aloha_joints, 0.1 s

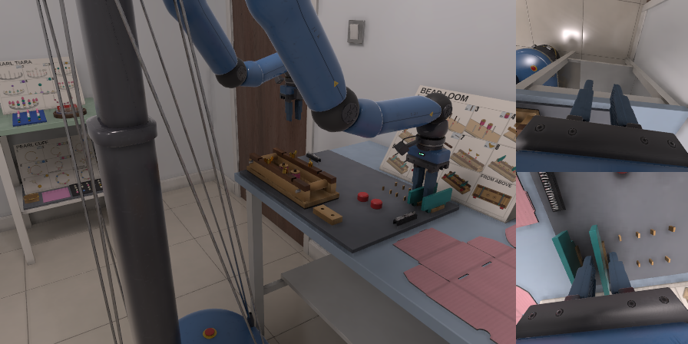R joints 1 25 64 0 -89 -1, 584 -227 51, 0 0 -100, 0 100 0, 24. L joints 17 29 70 0 -99 -111, 583 373 120, 0 0 -100, 100 -6 0, 29. Torso joints 747. Base. Camera -270 -829 515, 46 80 -39, 86 -51 -2
[0.304, 0.501, 1.226, 0.000, -1.725, -1.936, 0.31, 0.020, 0.434, 1.117, -0.003, -1.547, -0.020, 0.26, 0.747, 0.000, 0.000, 0.000]

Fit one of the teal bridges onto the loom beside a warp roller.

[0.304, 0.501, 1.227, 0.000, -1.725, -1.937, 0.31, 0.020, 0.434, 1.117, -0.003, -1.547, -0.020, 0.00, 0.747, 0.000, 0.000, 0.000]
